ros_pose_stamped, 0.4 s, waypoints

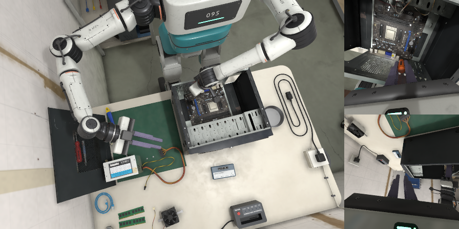R 531 -305 1020, 36 77 -53, -91 42 0, 16. L 301 -56 848, -17 0 -98, 39 -92 -7, 20. Base. Camera 609 -260 1802, -22 5 -97, 25 97 -1
right_pose: {position: {x: 0.5312, y: -0.3052, z: 1.0198}, orientation: {x: -0.470, y: 0.737, z: 0.262, w: 0.410}}
right_gripper: {position: 0.0157}
left_pose: {position: {x: 0.3014, y: -0.0565, z: 0.8479}, orientation: {x: -0.976, y: -0.199, z: 0.086, w: 0.018}}
left_gripper: {position: 0.0201}
base: {forward: 0.0000, left: 0.0000, turn_left: 0.000}

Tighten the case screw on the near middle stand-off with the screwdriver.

right_pose: {position: {x: 0.5309, y: -0.3050, z: 1.0196}, orientation: {x: -0.470, y: 0.737, z: 0.262, w: 0.410}}
left_pose: {position: {x: 0.3008, y: -0.0564, z: 0.8459}, orientation: {x: -0.960, y: 0.265, z: 0.084, w: -0.024}}
left_gripper: {position: 0.0000}
base: {forward: 0.0000, left: -0.0001, turn_left: 0.000}
